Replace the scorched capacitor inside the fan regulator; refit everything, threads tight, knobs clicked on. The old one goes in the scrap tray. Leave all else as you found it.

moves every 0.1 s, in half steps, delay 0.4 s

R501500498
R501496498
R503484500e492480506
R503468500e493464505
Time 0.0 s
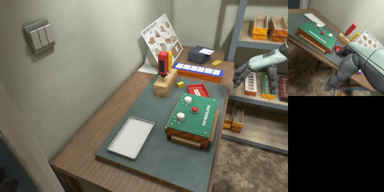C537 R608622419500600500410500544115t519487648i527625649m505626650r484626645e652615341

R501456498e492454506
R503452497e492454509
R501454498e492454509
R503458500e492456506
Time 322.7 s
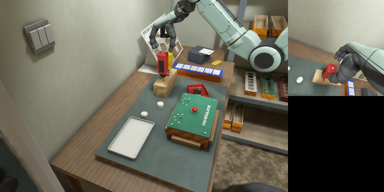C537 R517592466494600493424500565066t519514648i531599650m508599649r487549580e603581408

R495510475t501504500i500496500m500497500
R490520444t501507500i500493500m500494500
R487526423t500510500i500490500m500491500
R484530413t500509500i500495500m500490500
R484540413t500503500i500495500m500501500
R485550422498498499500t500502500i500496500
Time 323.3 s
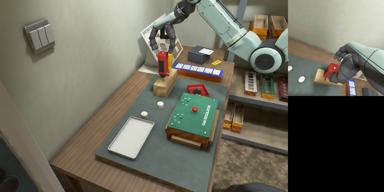C537 R517594462495600493424501564062t519516648i531596650m508597649r487549580e604582407

R487566444501492498500t500498500i500501500m500500501
R489584467504484498500t501512498i499496499m500490499r500500499
R492594488505480497500t500500501i500499500m500499500r500500501
R495594503505480497500t500501500m500501500
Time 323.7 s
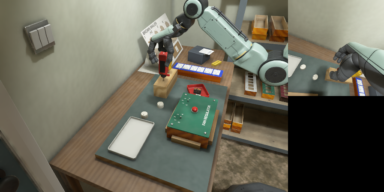C537 R513602444495600493424500564046t519524648i531588650m508591649r487549580e606587396

R495594509504480498500m500499501r500500501
R494590510506482500500t501518496i499493499m500489498r500500498
R495572509506486500500t500499500i500499500m500499500r500500499
R498550506503490500500t500499500m500499500
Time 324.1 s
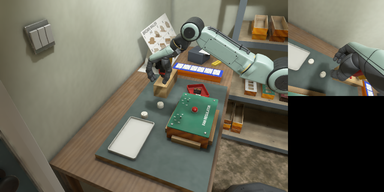C537 R511621438498600496416501555040t520528648i530586649m508588649r487549580e612591390

R499526504502494501500t499490502i501504501m500503501r500500501
hold
Rm500501500
Rt500499500
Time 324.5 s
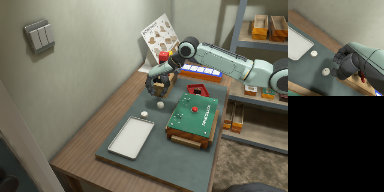C537 R510639439500600499410501544031t520533647i530583649m508584649r487549579e614592390

hold
hold
hold
R512524486501494498500
R520546473501488498500
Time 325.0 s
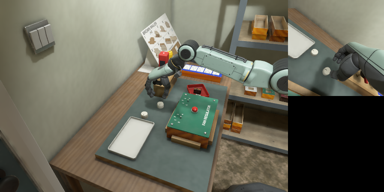C537 R510641440500600500409500542040t519526649i531586650m508586650r487549580e614592390

R515550479
R505540494
R502524501
hold
R500500500
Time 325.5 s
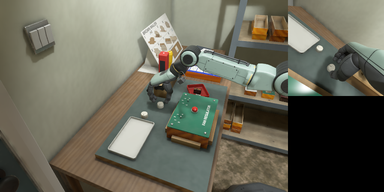C537 R512647436501600500407501538040t519526649i531586650m508586650r487549580e617593389

hold
Rt500502500i500497500m500499500
Rt500505500i500494500m500495500
Ri500494500
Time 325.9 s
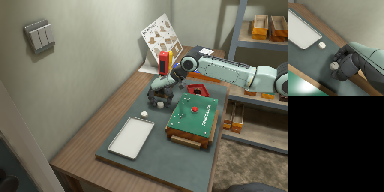C537 R513652436501600500407500537040t519526649i531586650m508586650r487549580e618594388

Rt500504500i500494500m500495500
Rt500504500i500494500m500495500
Rt500504500i500494500m500495500
Rt500499500i500499500m500495500
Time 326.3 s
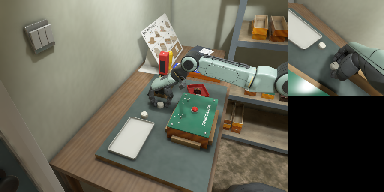C537 R513652436501600500407500537034t519529649i531582650m508583650r487549580e618594388

Rt501504499i499497499m500499499
Rt501512497i499494498m500497498r500500497
Rt502518495i499492497m499495497r500500496
R500494500m499494498
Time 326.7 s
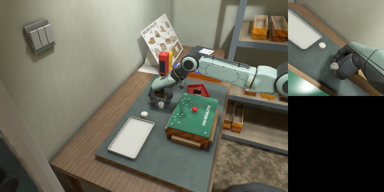C537 R513651436500600500407500537026t519532649i531576651m508578650r487549580e618594388

R500468500t502517496i499492498m500493498r500500497
R500440500i498491498r500500497
R503418500t502517495m500492497r500500497
R510410495t502518495i498490497m499491497r500501497
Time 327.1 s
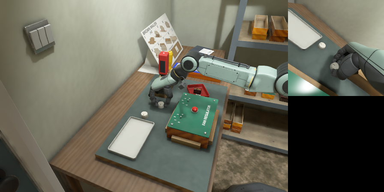C537 R513651436501600500407500537023t519534648i531575650m508577649r487549577e618594388

R537426484r500501497
R566450472498502499500r500501497
R584474463498506499500
R590492461498506499500m500492497r500501497
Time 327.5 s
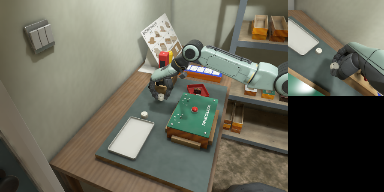C537 R513637436500600501407500538023t519534648i531575650m508577649r487549573e617594388

R586502463498504499500
R574504468500504497500
R551516477
R529526488
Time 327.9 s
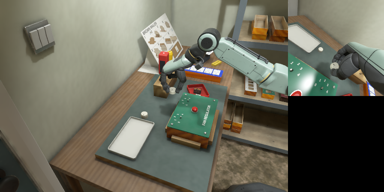C537 R528627430500600500408500540023t519534648i531575650m507577649r487550570e626597383

R512520495
R504508498
hold
hold
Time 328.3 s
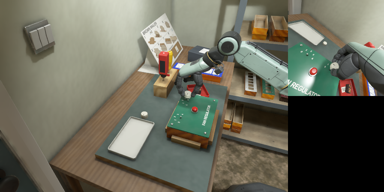C537 R542629424500600501409500542023t519534648i531575650m508577649r487551568e641600376

hold
R498508499
R497516500
R497518500
R500514500
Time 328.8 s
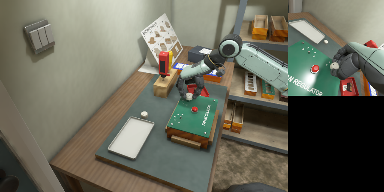C537 R543631423501600500409501542023t519534648i531575650m508577649r487551568e643600375

R501514498
hold
hold
Rt500517495i499495498r500501500
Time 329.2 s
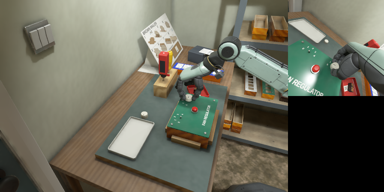C537 R542633423501600500409500542023t519534648i531574650m508577649r487551568e643600374

Rt499512497i500498500m500493498
Rt499503500i500502501m500496499
Rt500498500i500503501m500498499r500499500
Rt500498500m500499499
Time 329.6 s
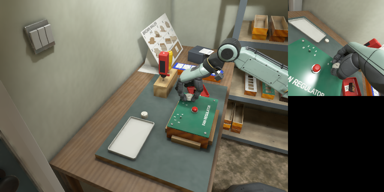C537 R542635423501600500409501542018t521537648i530569648m508578650r487551568e643600374

Rt500498500i500503500
Rt500499500m500500499
Rt500497500i500504500m500502500
Rt500496500m500504500
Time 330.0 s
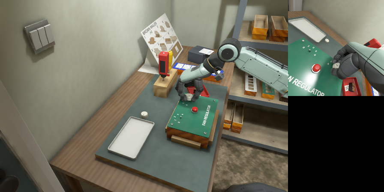C537 R542635423501600500409501542021t520535648i530571649m508579650r487551568e643600374

Rm500503500
Rt500499500i500505500m500501500r500499505
R499496502i501505501r500499506
R495480503t499500500i501505501r500499507
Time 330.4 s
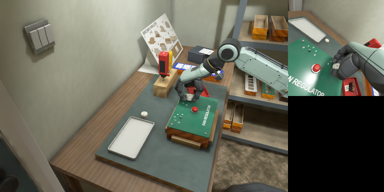C537 R542635423501600500409501542025t520533648i530574649m508580649r487551568e643600374

R488466508r500499507
R474474518m501500500
R466494524r500500504
R474510518
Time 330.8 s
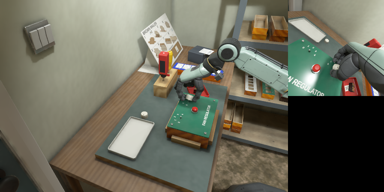C537 R542634423501600500409501542032t520530648i531580650m508582650r487549573e643600374

R489520509t500500501r500500501
R499518502
R503516500
R503524500
